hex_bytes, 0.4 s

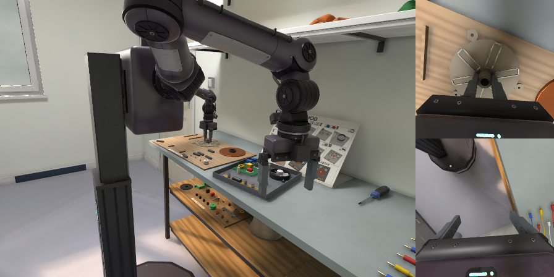R 187 253 503, 0 100 0, 97 0 26, 110. L 11 434 1508, 0 100 0, 79 0 -61, 28. Base. Camera 466, 1 27 96, 100 -2 0

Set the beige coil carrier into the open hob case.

8058027FE80080080000076797E6FF8048166A5C6A800800800
